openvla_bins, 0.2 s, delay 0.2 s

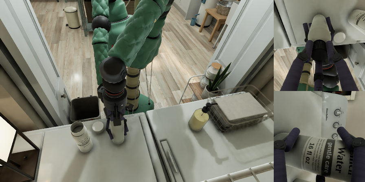R -71 201 719, 38 85 -36, 60 -52 -60, 80. L -83 101 628, -6 67 74, -80 41 -43, 30. Camera 754, 6 -66 -75

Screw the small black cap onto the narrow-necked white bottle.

128 128 128 129 128 128 253 128 128 128 128 128 127 127
